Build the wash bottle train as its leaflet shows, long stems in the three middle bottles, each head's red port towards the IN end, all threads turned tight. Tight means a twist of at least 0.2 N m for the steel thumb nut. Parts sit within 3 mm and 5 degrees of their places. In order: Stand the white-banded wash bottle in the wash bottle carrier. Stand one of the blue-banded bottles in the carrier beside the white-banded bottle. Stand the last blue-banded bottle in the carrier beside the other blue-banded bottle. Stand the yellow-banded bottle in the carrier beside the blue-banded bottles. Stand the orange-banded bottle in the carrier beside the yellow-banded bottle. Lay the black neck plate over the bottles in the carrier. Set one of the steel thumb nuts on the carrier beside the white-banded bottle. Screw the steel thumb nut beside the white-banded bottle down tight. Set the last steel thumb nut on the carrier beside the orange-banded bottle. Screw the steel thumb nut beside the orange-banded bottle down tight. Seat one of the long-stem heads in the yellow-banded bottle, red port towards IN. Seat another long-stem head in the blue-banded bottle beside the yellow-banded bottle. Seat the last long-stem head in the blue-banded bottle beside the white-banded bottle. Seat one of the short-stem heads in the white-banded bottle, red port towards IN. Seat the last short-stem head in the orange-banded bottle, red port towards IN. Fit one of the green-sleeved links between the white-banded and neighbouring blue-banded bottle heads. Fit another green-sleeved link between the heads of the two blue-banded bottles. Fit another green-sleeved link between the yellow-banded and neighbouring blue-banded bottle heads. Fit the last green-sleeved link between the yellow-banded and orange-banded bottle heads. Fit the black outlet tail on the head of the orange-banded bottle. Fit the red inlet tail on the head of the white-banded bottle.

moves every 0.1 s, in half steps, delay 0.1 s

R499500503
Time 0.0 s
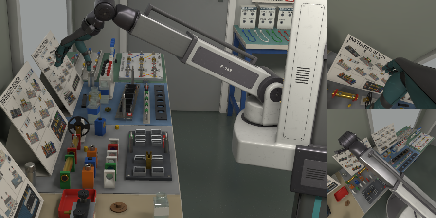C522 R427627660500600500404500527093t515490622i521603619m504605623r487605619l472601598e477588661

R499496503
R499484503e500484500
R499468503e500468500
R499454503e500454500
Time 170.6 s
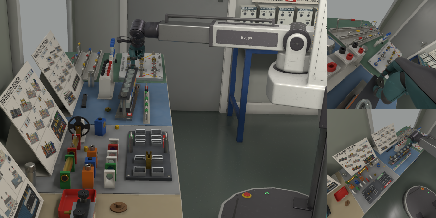C522 R470680832500600499478502598006t518530621i516569623m507532570r492529565l483531557e500629799

R501500502499376503500
R499500503500376504500t498501500
R498500501499380506500
R496500498499380506500i502493500
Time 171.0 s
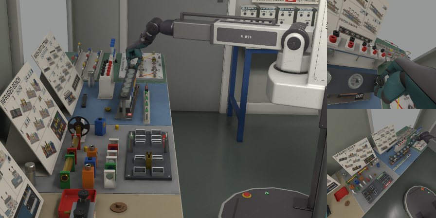C522 R470680833502600499411502545007t517531621i514574623m507532570r492529565l483531557e518629812

R497500499500378504500
R497500502499376506500t498499501i500499500m499504516r499503513l499501514
R497500502498376504500t498504499i500495499m499504515r499502512l499501513
R496500505498398504500t498508497i500492498m499502508r499501505l500501507
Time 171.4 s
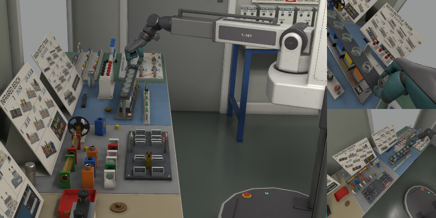C522 R470680832501600500408501460005t518530622i516568623m507533578r492529571l482531563e517629831

R496500505497444502500t499511496i501490498m500499496r500499496l502500497
Rm500498496r500499496l502500496
Rt497510497m500499496r500499496l502500496
Rm500499496r500499496l501500496
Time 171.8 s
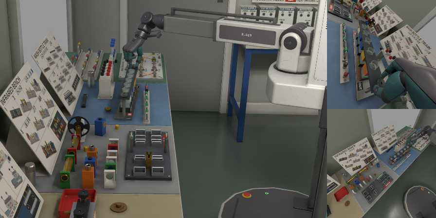C522 R470680832500600499428500431003t519532621i516566622m506534579r492530572l483531564e509630841

R497500502500522500500t496510497r500499496
R497500502500568500500m501499496r500499496l500499496
R497500502500606500500m501499496r500499496l500500497
R499500503503622501500
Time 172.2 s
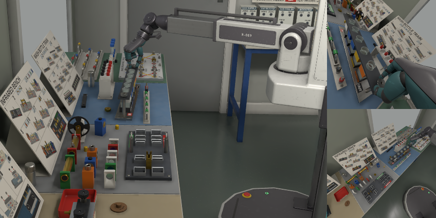C522 R470680832501600499410500457003t517532621i516566623m507533575r492528568l483531559e512629837

R500500504503622501500t499510497m500500496r500500497l501500498
R500500504501618502500
R500500504500618500500
R500500504502620499500t498507498i500489498m500500499r500501498
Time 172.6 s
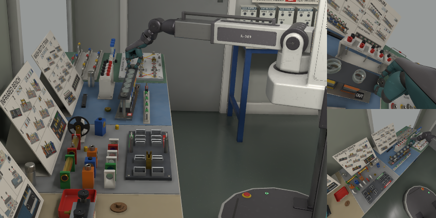C522 R469680832500600498409501541002t518533621i516568623m507533571r492528565l483531557e520629817

R503500505503622498500
R503500505502624496500
R506500506501626497500
R507500503501624497500
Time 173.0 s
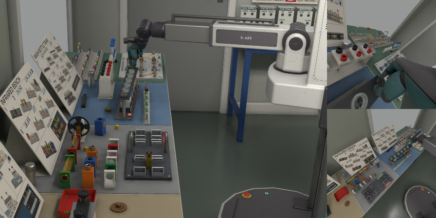C522 R469679832499600499473501596002t519533622i516568623m507533570r492529565l483531556e508629801

R508502502500624496500t498505498i501494499
R504502500500624496500t500502499i501500500r500500499
R503500501500586496500t501501499i500502500r500499500
R501500502500496496500r499500500
